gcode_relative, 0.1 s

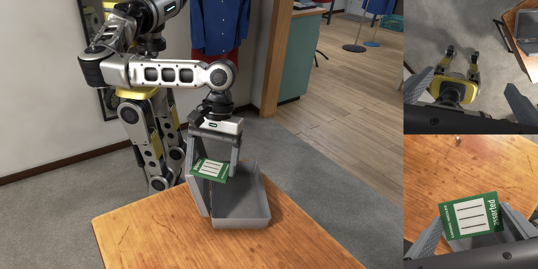R 414 -570 1022, -2 -25 -97, -100 10 -1, 87. L 276 -41 1334, 0 0 -100, 0 -100 0, 110. Camera 530 -1071 1465, -22 79 -57, 96 27 0

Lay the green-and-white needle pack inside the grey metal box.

T1 G91 G1 X9.6 Y19.0 Z-9.9 A0.1 B-0.4 C-6.3 S82.0
